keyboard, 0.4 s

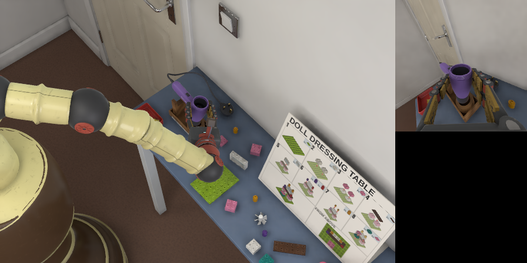R -69 1463 1007, -12 28 95, 97 24 5, 56. Base. Camera 2392, -4 85 53, 100 5 0

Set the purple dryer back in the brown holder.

> d4 f7 s1 x9
